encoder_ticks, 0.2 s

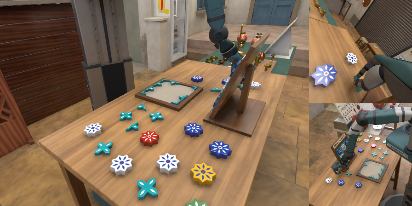R joints -47 86 78 -22 -2, 451 445 49, 3 0 -100, 65 76 2, 0, tips 15 36 124, 17 56 126, 6 44 70. Torso joints 935. Base. Camera 954 -259 392, -77 41 -49, 48 87 -4
1509,3025,2937,1795,2023,0,15,36,124,17,56,126,6,44,70,935,0,0,2048

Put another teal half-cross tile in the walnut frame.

1499,2983,3030,1746,2015,0,16,40,123,17,52,124,6,44,70,935,0,0,2048
